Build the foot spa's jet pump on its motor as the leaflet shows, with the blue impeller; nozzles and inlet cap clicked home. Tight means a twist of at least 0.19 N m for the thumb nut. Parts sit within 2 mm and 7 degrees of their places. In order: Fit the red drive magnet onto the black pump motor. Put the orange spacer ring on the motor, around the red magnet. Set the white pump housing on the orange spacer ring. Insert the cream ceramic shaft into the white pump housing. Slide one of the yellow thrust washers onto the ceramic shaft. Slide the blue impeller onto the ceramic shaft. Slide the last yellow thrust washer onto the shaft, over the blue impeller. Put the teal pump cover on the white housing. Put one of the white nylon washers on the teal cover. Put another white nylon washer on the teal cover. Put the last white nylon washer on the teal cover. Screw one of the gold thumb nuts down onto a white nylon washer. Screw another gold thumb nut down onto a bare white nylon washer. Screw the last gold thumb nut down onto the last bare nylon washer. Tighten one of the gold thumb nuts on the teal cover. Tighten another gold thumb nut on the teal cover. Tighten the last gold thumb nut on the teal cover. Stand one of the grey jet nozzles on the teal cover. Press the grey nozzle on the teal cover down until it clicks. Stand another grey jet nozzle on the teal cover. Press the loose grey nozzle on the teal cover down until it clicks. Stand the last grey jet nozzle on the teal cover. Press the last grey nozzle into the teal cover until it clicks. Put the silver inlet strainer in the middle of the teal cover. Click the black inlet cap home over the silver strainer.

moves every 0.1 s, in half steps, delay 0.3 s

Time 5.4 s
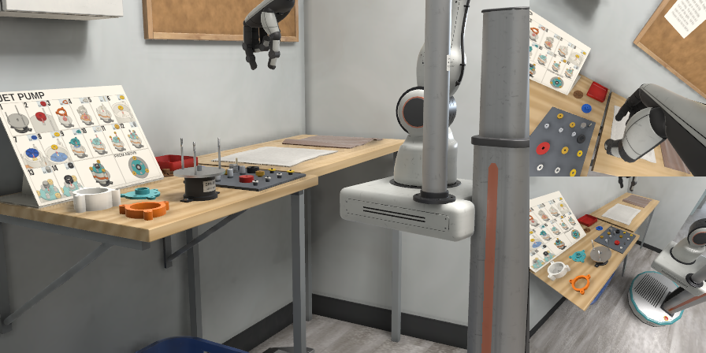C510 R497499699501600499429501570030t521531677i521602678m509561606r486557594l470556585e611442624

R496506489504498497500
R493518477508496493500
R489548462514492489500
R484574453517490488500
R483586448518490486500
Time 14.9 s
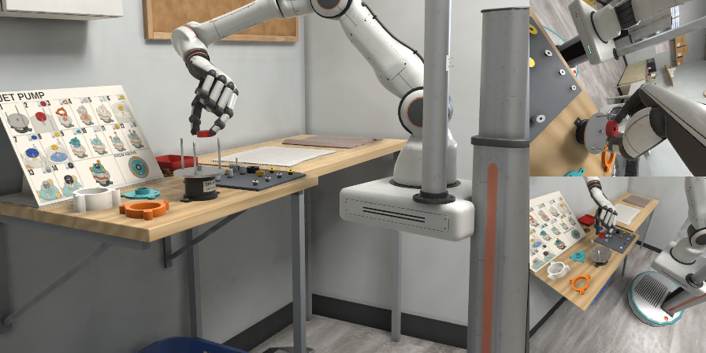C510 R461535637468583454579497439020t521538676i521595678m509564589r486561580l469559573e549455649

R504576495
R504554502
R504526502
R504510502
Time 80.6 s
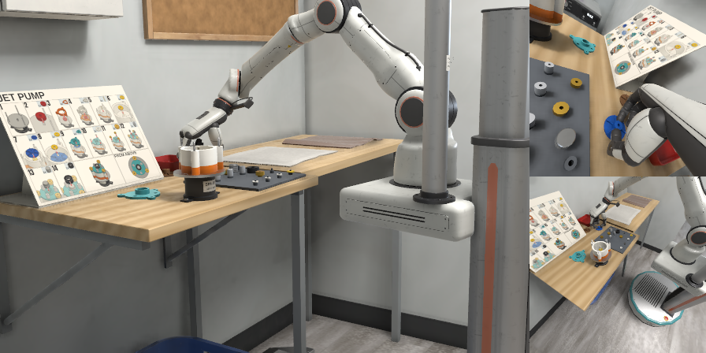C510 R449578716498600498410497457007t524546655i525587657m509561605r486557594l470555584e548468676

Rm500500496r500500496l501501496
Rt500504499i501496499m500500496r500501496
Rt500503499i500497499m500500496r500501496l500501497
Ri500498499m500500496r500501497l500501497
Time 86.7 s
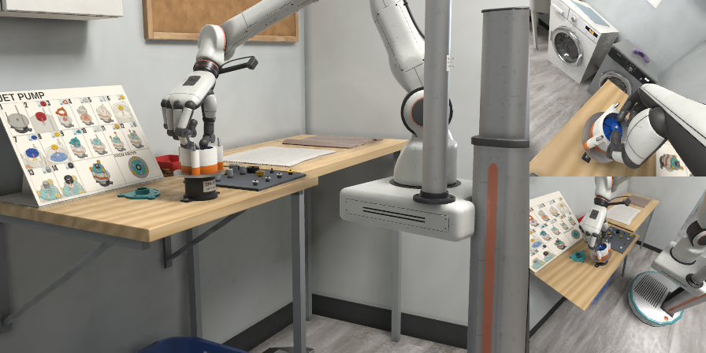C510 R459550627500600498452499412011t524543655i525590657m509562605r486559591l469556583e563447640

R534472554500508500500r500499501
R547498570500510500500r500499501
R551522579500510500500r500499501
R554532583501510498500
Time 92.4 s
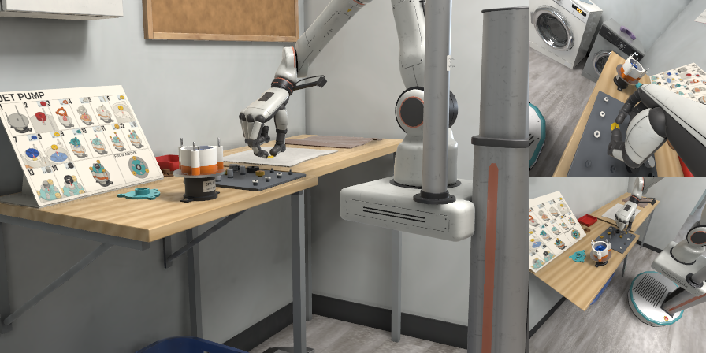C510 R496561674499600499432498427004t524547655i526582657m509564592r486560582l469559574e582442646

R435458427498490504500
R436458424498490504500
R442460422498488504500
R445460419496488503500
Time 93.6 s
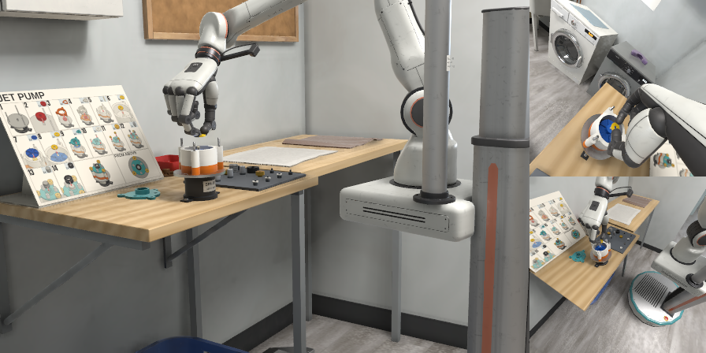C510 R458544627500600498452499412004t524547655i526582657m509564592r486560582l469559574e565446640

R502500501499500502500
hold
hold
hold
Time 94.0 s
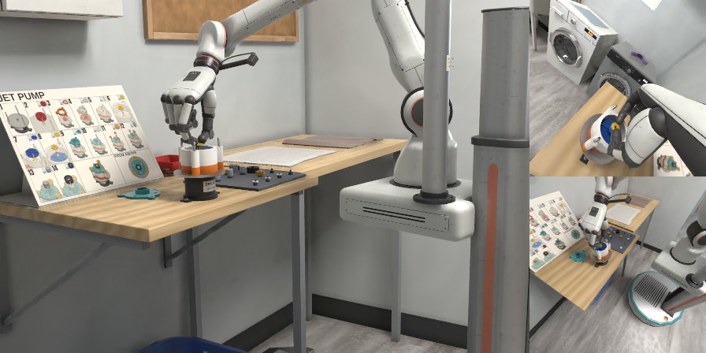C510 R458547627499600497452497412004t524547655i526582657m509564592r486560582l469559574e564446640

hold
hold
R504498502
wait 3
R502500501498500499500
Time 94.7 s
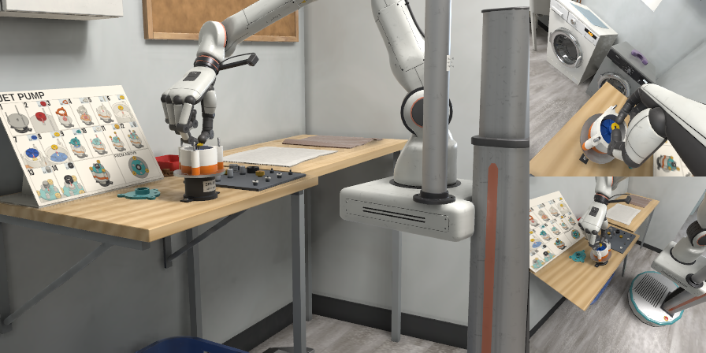C510 R458547627499600497452497412004t524547655i526582657m509564592r486560582l469559574e564446640

R502500501496500498500
R502500501495500497500
R502502501
R502504501498500499500
R502504501
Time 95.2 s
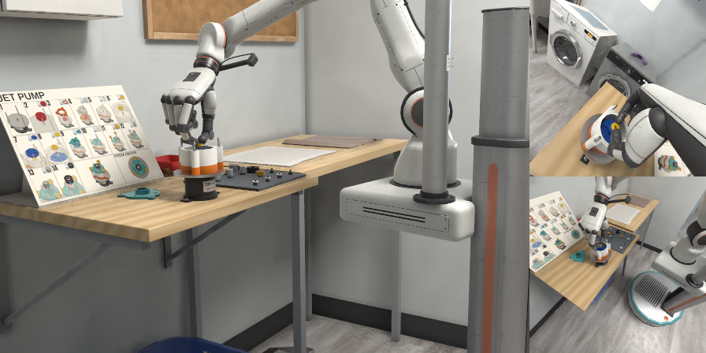C510 R458547627500600495452496412004t524547655i526582657m509564592r486560582l469559574e563447641

R502506501
R503508499
hold
hold
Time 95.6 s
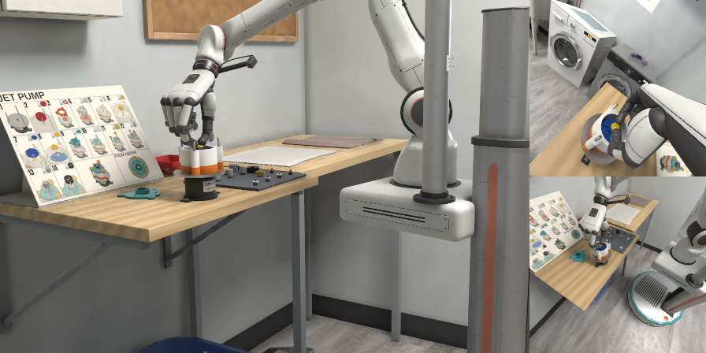C510 R458549627501600494452495413004t524547655i526582657m509564592r486560582l469559574e562447641

hold
Rt500502499i500498499
Rt501500500i500499500
Rt500499500i500501500
Rt500498500i500502500
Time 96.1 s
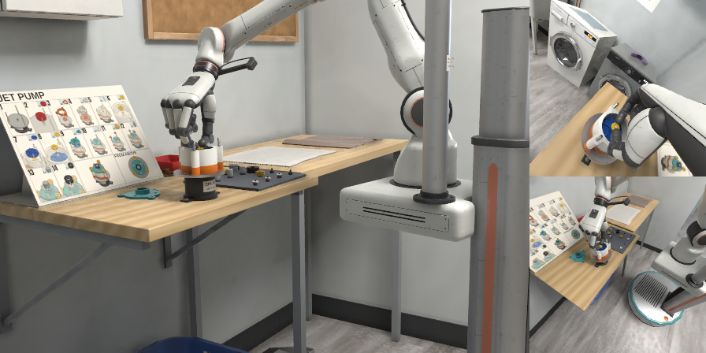C510 R458550627501600494452495413004t524547655i526582657m509564592r486560582l469559574e562447641

Rt500497500i500504500m500500501r500500501
Rt500493500i499509500m500499507r500498506l501497504
Rt499488500i498513499m500498510r500498506l500498504
Rt499490499i498512499m500499509r499500505
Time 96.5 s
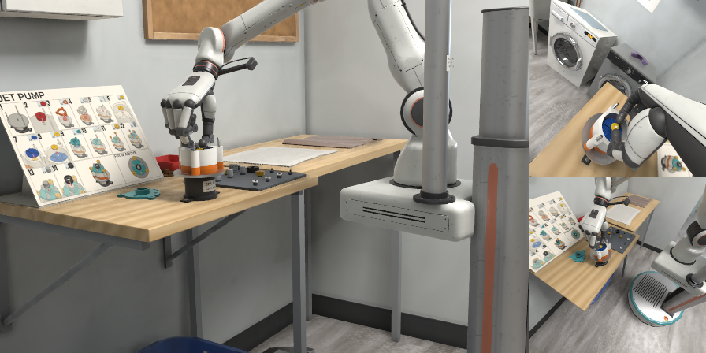C510 R458550627501600494452495413007t524545655i526584658m509564592r486560582l469559574e562447641

Rt499491500m499500506r499501505l500500502
Rt499493501i500502500r500500503l500500502
Rm500500502r500500503l501500502
Rr500499502l501500502
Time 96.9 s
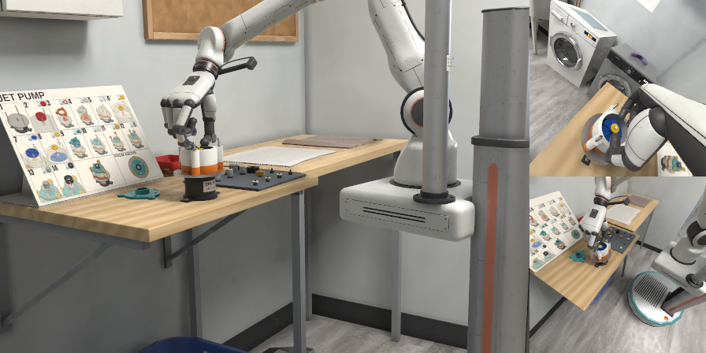C510 R458549627501600494452495413023t524535654i524598657m509562603r486558589l469557579e562447641

R503502504r500499502l501500502
Rl500500502
Rr500500501l500500502
Rl500499502
R503488504t500496502
R501464503l501499501
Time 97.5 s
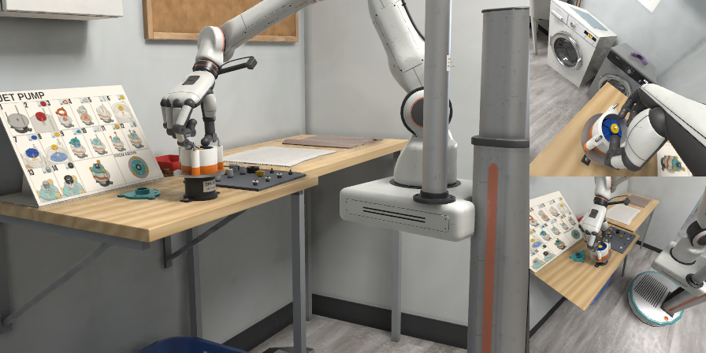C510 R458549627501600494452496413025t523533654i524598657m509562605r486557594l469556583e562447641

R484456515499508502500t500500501
R455476534502522501500t500504500
R433514544502530501500t500505499
R421544542502534501500
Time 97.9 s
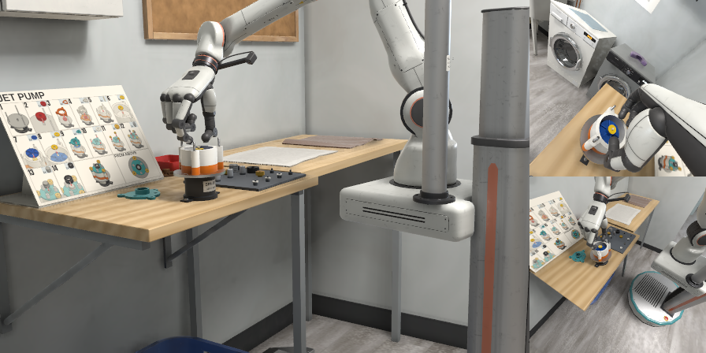C510 R457544628500600494450495414029t523530656i524598657m509562605r486557594l470555585e563447641

R418560530503536504500
R414562513503538504500
R416564500505536504500
R422570492505530504500
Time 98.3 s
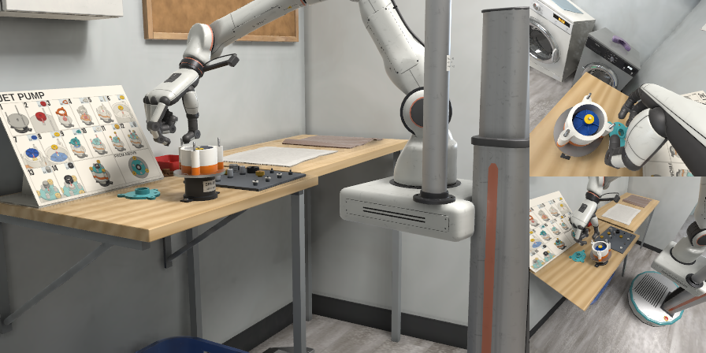C510 R440551637501600496430497429024t523535655i524598657m509562605r486557594l470555585e553452644

R443570489504522506500
R470562493501512507500
R493540497501504507500
R500518500502502505500
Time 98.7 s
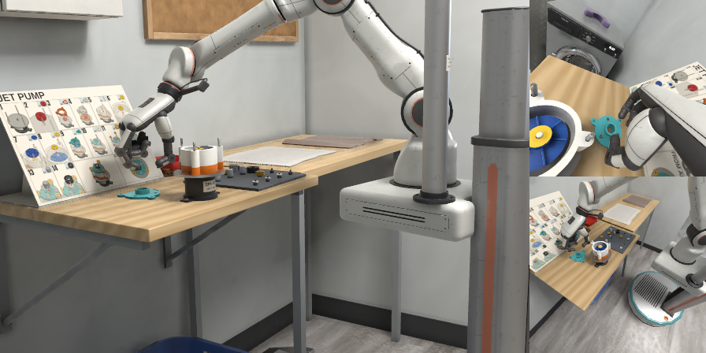C510 R423567636501600498416500446024t523535655i524598657m509562605r486557594l470555585e541460643

R503504499
hold
hold
hold
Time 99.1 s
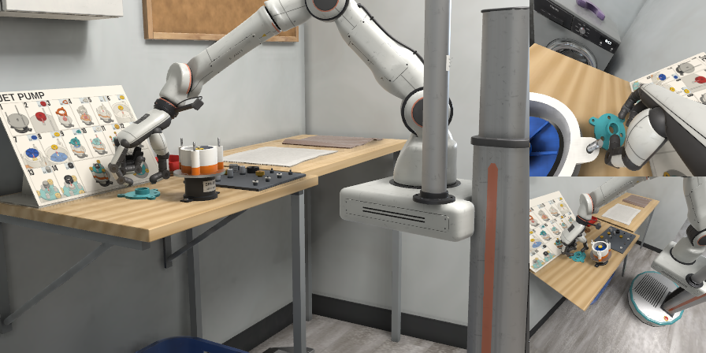C510 R422573636499600499415498448024t523535655i524598657m509562605r486557594l470555585e539462643

R503508499
R503520499
R504522502
R504516502
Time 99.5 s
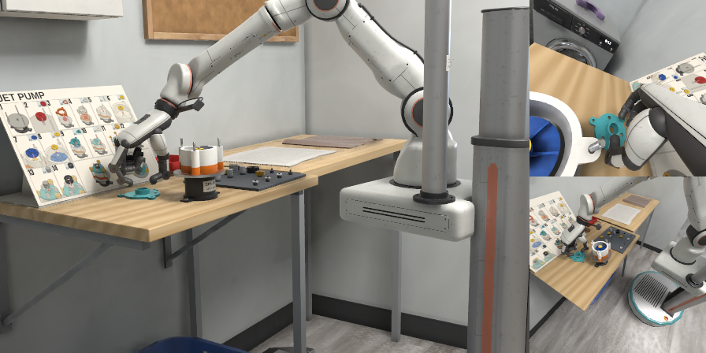C510 R422574636498600499415498448024t523535655i524598657m509562605r486557594l470555585e539462643

R502506501
hold
hold
hold
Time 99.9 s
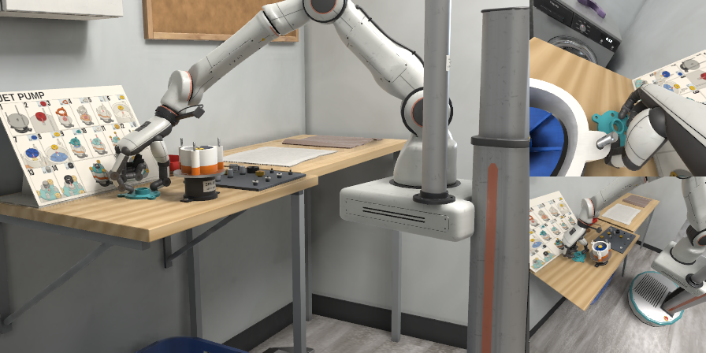C510 R422578636498600499415498448024t523535655i524598657m509562605r486557594l470555585e537463643

hold
Rt500503500i500497500
Rt501505500i501495500
Ri501495500
Rt501503500i501495500
R503498499t500498500i500499500
Rt500500499i500497499m500500499r500500499l500500499
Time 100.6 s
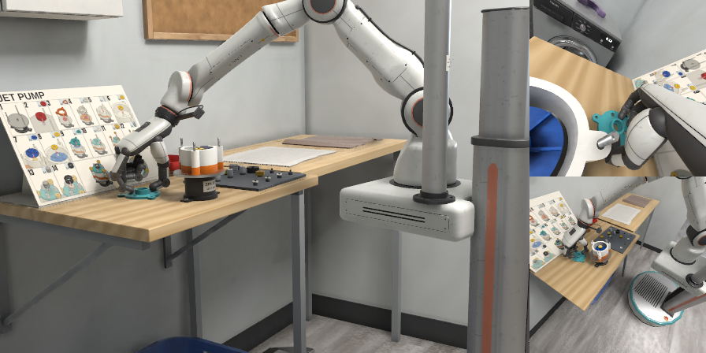C510 R422578636498600499415498448019t524538655i524594657m509562605r486557594l470555585e537463643

Rt500504498i500495497m500500495r500500496l501500496
Rt501507498i501494497
Rt500506498m500500495r500500496l501501496
Rt501508498i501493498m500500496r500500496l501501496
Rm500500496r500500496
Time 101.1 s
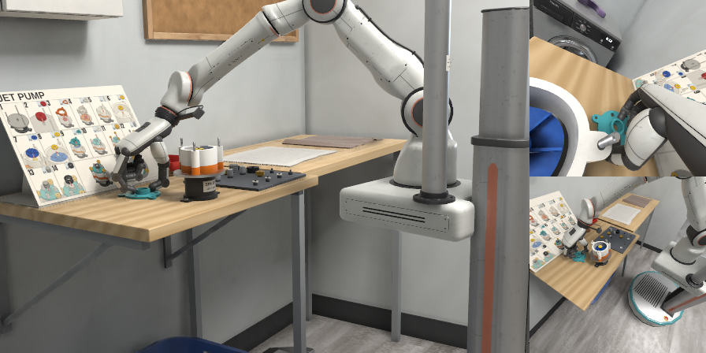C510 R422578636498600499415498448016t524539654i525591656m509562601r486557591l470555581e537463643

Rm500500496r500501496l500501497
Rm500500496r500501496l500501497
Rm500500496r500501496l500501497
R504494500m500501496r499501496l500501497
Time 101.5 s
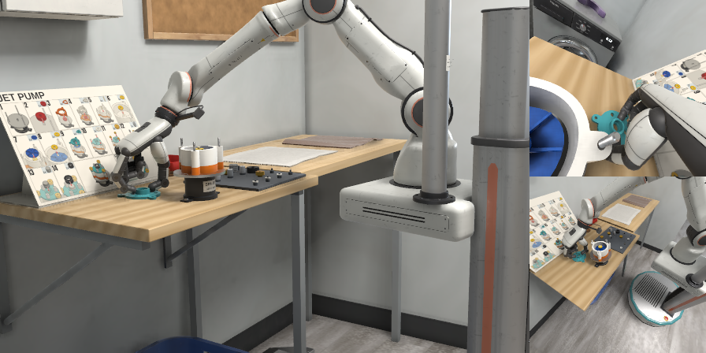C510 R422578636498600499415498448016t524540654i525591656m509562595r486557586l470557577e537463643

R504480500
R502458501m500502498r499502498l500501498
R502428501
R502404501
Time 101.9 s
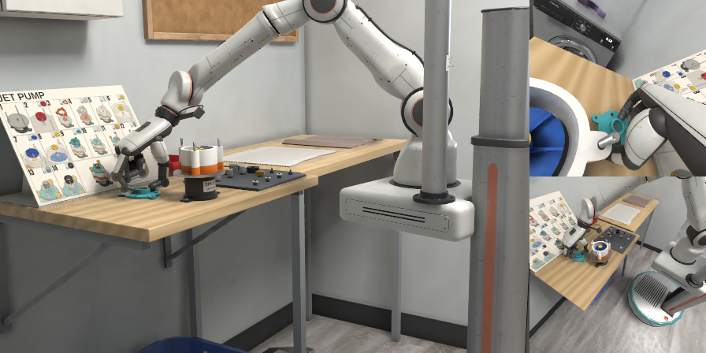C510 R422576636498600499415498448016t524540654i525591656m509563590r486558581l469558573e538463643

R503390499r500502499l500501500
R504392500
R512392499501504498500
R526396497501512498500
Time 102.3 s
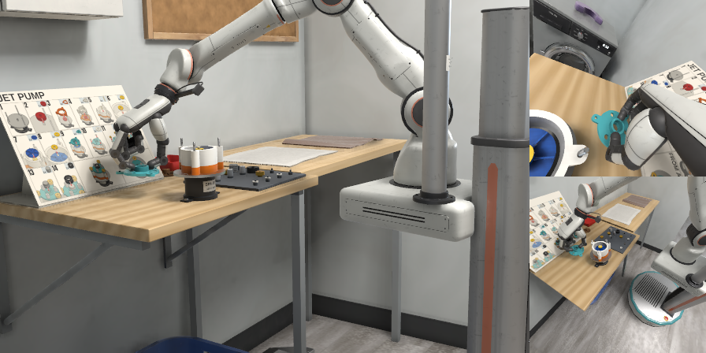C510 R422558636497600499415497448017t524540654i525591656m509564589r486560580l469559572e544457642

R554422488500528500500
R579456482500540500500
R584482480500542500500
R578496484501538498500
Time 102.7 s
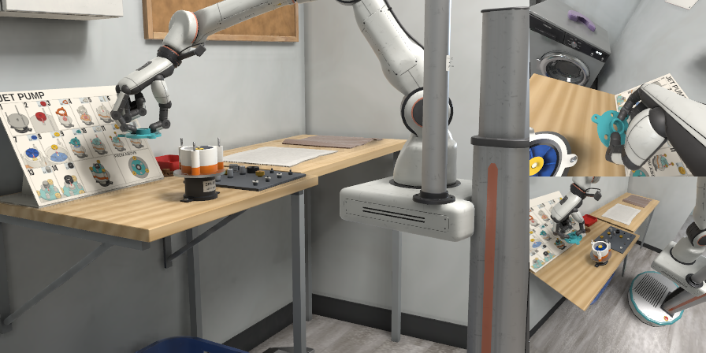C510 R428537635497600499409497458017t524540654i525591656m509564589r486561579l468560572e557449639

R574506484502536496500
R569506484501536498500
R569504484501534498500
R567506485502532496500
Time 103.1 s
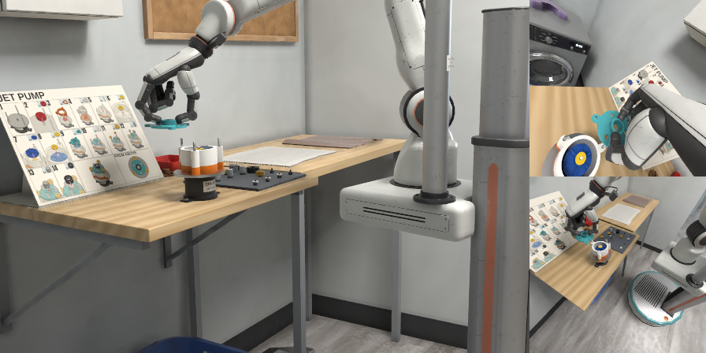C510 R445536631497600499401497488017t524540654i525591656m509564589r486561579l468560572e578442634

R549516490502524496500
R529526494503516499500
R514524498
R507512499
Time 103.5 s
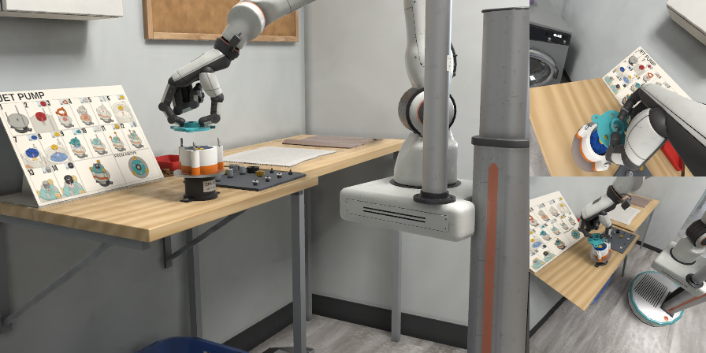C510 R458538628497600500401497512017t524540654i525591656m509564589r486561579l468560572e591440633

hold
R502500501499500497500
hold
R502498501
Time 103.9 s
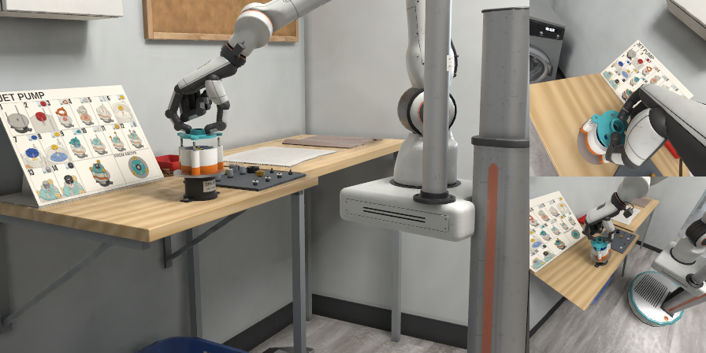C510 R460541628498600501401497515017t524540654i525591656m509564589r486561579l468560572e591440633

hold
R502498501500502500500
R501502503498504499500
R501504503
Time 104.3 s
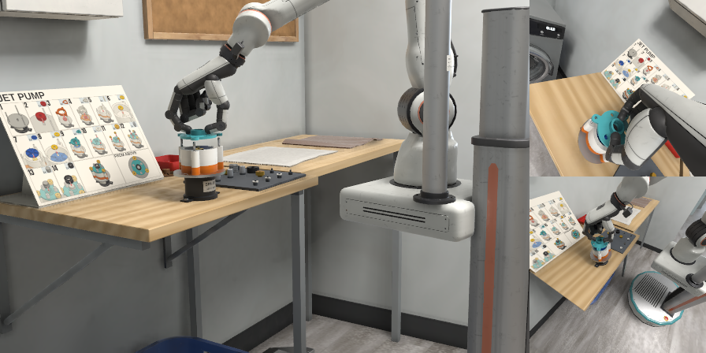C510 R460541628499600500401498515017t524540654i525591656m509564589r486561579l468560572e591440633

R501506503
R502506501
R502506501
hold
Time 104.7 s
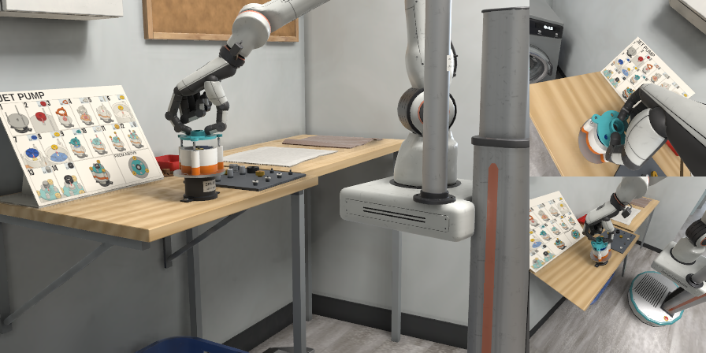C510 R460542628499600500401499517017t524540654i525591656m509564589r486561579l468560572e590440633

hold
hold
R502510501
R502520501
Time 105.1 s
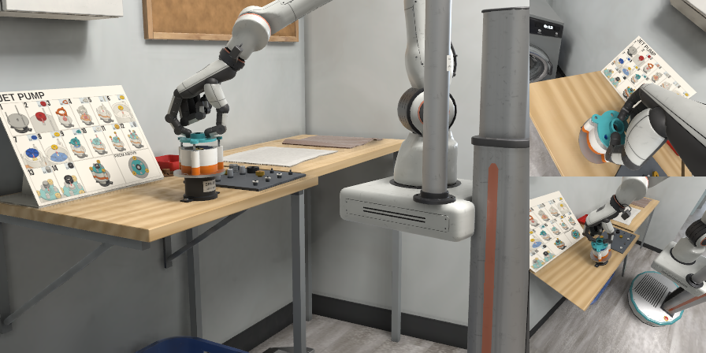C510 R460543628499600500401499517017t524540654i525591656m509564589r486561579l468560572e589440633

R502520501
R502512501
R502506501
hold
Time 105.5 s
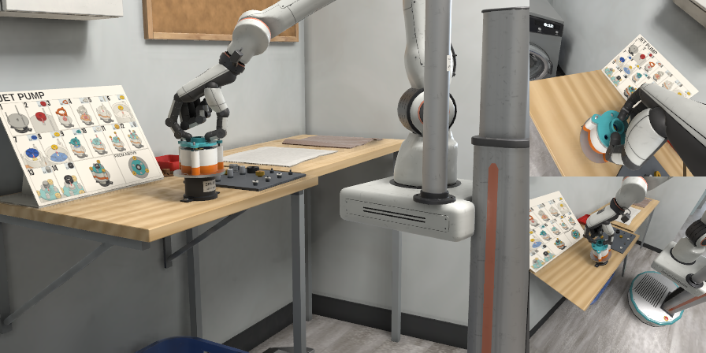C510 R460547628499600500401499517017t524540654i525591656m509564589r486561579l468560572e588440633

hold
Rt500505498i501495498
Rt500502499i500498499
Rt500499500i500501500
Rt500499500i500501500
Rt500498500i500502500
Rt500498500i500502500
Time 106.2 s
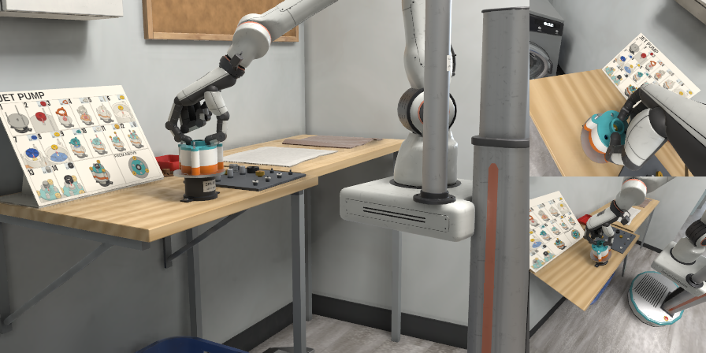C510 R460548628499600500401499517019t524538655i524593656m509564589r486561579l468560572e588440633

Rt500498500i500502500
Rt500499500i500502500m500499503r500499502l500499502
Rm500498509r500496505l500499504
Rt500501500m500497511r500497509l501497507
R504500502m500499510r500500506l502496506
Rm500500506r500500504l501498506
R502496501m500501504r500500503l501499505
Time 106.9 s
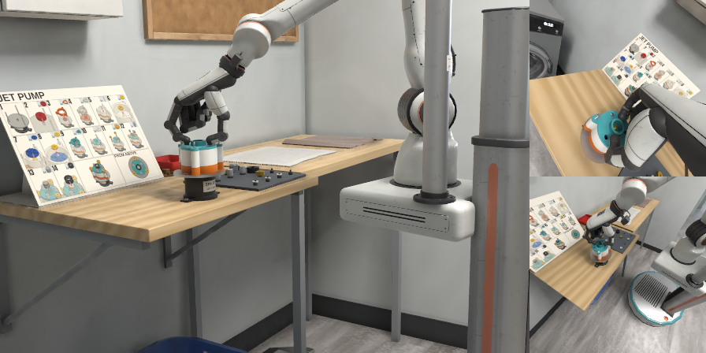C510 R460548628499600500401499517022t524536654i524596656m509562596r486558584l468559575e588440633

R503484499r500500503l501500503
R503470499r500500503l501500502
R502454501
R502446501r500499502
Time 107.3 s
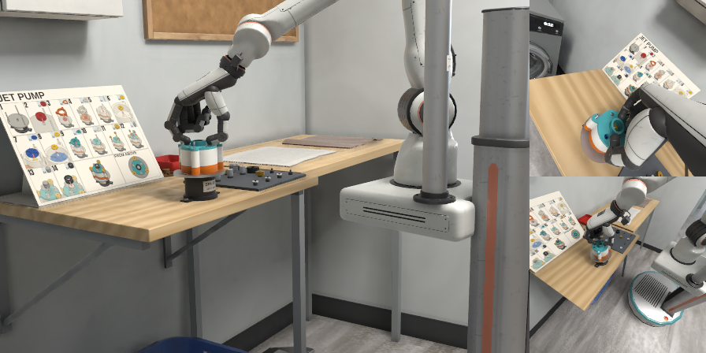C510 R460547628499600500401499517021t524537654i524596656m509562605r486558590l470555583e588440633

R504450502
R502464501
R502480501
hold
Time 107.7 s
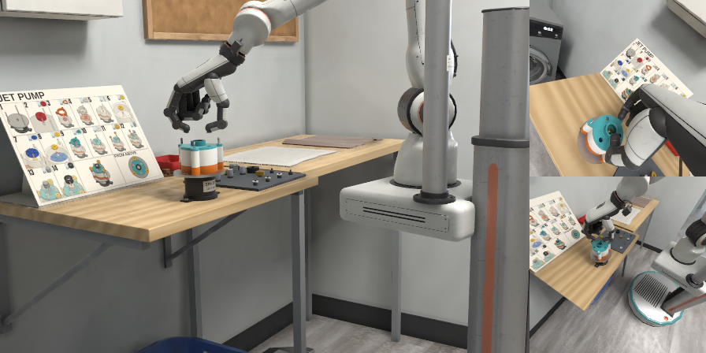C510 R460537628499600500401499517021t524537654i524596656m509562605r486557593l470555584e592440633

hold
hold
R513498510500514500500t500505500i500495500
R525502518500530500500
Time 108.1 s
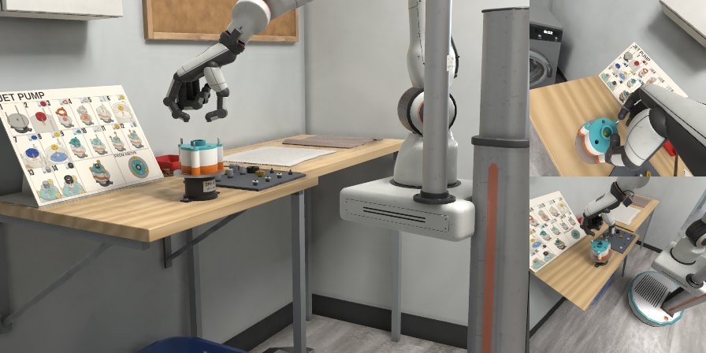C510 R460534628499600500401499517021t524537654i524596656m509562605r486557593l470555584e593440633

R535516523500542500500i500495500
R542534528502550501500i501495500
R546546533502556501500t500502500
R550552535503560499500t500502500i500497500
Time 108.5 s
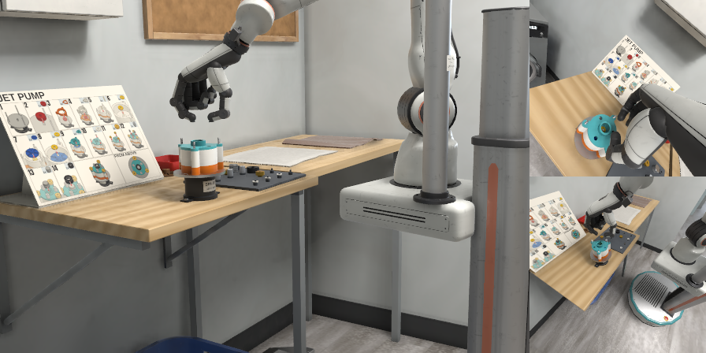C510 R464535631499600500407499536014t524541654i524591656m509562605r486557593l470555584e596440633

R555556539503566499500t500503500
R556556542503568499500t500504500i500499500
R556558540504568497500t501503499i501496499m500500499r500500499l500500499
R556560540502570496500t501500500i500499500m500500501r500500501l500500501
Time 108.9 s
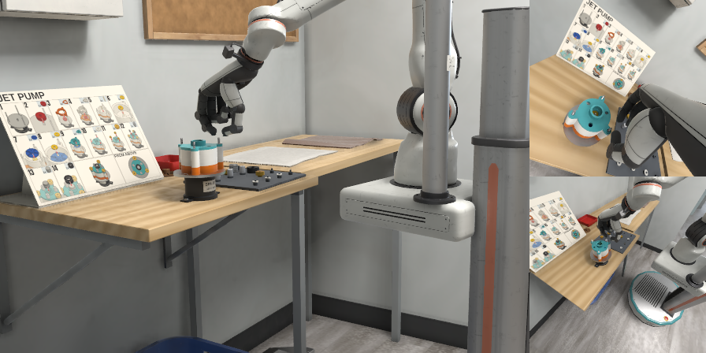C510 R475546639498600501432498574009t524544655i525587657m509562605r486557593l470555584e595440633

R556560542502568496500t500502499i500497499m499500500r499500500l501500500
R556562542502568496500t500500501i500501500m500500501r500500501l501500500
R546560533502554496500i500501500
R528558520502532496500
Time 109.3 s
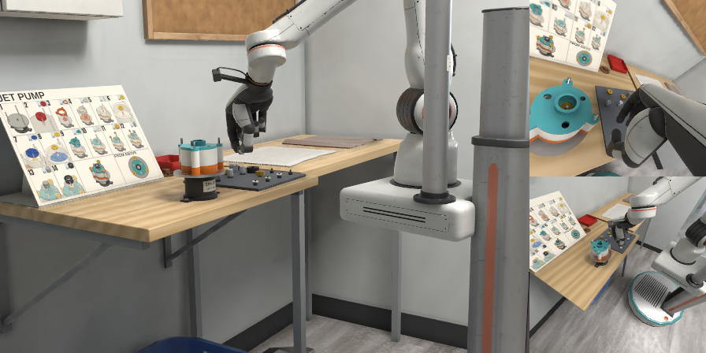C510 R487559647499600502479498598006t525546654i525585656m509562605r486557594l470555585e586441631

R515546509502514496500
R507522503501504498500
R504504502
hold
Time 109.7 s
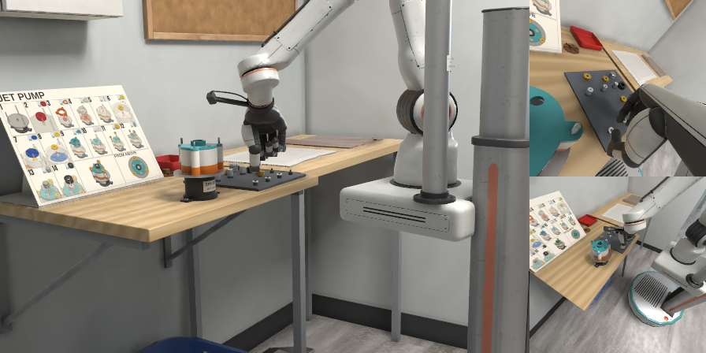C510 R494571652501600503506497600006t525546655i525586656m509562606r486557594l470555584e575443630

R500500500
hold
hold
R502512501
R502524501
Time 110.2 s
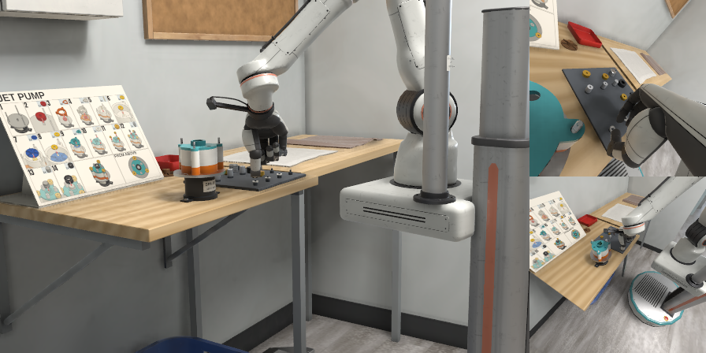C510 R494572652502600503506497600006t525546655i525586656m509562606r486557594l470555584e575443630

R502518501
hold
hold
hold
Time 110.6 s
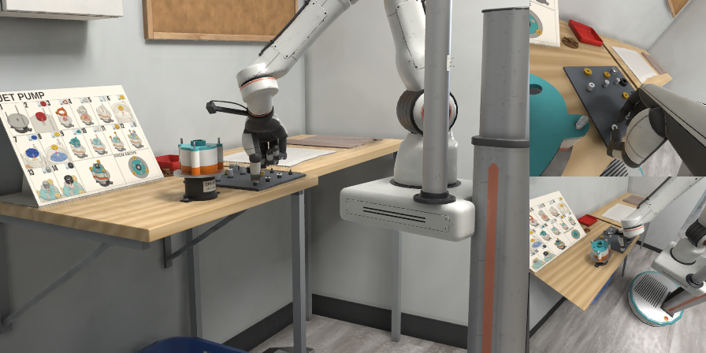C510 R494575652502600503506497600006t525546655i525586656m509562606r486557594l470555584e572443629

Rt500503499i500498500
Rt500506499i500495500
hold
Rt500503500i501495500
Rt500502500i501495500
